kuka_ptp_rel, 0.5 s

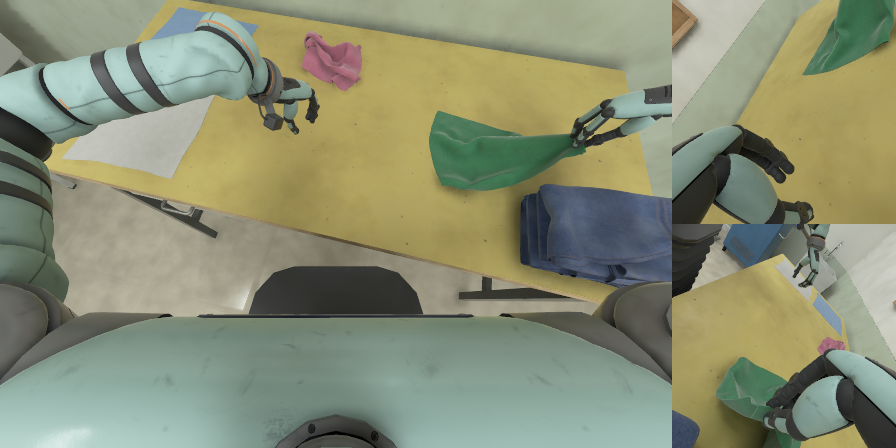R joints 66 112 -74 100 165 -70 -60, 396 -446 989, 0 0 -100, 40 92 0, 0, tips 13 32 105, 17 43 106, 3 42 106. L joints 73 55 -61 116 81 -73 56, 482 68 942, 0 0 -100, -72 69 0, 30, tips 13 -18 105, 17 -61 105, 4 -61 106. Torso joints 230. Base. Head 0 63. Camera 125 -1 1326, 32 0 -95, 0 -100 0

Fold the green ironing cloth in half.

R: PTP_REL {A1 19.37, A2 -5.23, A3 -18.56, A4 -6.55, A5 -3.68, A6 3.92, A7 5.75}
L: PTP_REL {A1 -0.05, A2 0.02, A3 0.01, A4 0.00, A5 -0.02, A6 0.04, A7 -0.04}
L: GRIP(30.6)
